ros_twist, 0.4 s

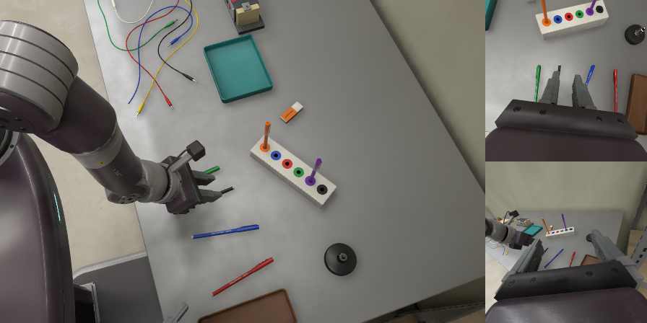R 312 -149 1065, 78 60 -18, 60 -80 -5, 94. L 369 119 924, 57 6 -82, 12 -99 1, 28. Camera 364 -160 1721, 10 37 -92, 96 -26 0

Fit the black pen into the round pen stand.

right_twist: {linear: {x: 0.000, y: 0.000, z: 0.000}, angular: {x: 0.00, y: 0.00, z: 0.00}}
right_gripper: {position: 0.094}
left_twist: {linear: {x: -0.075, y: 0.009, z: -0.117}, angular: {x: 0.00, y: 0.00, z: 0.03}}
left_gripper: {position: 0.028}
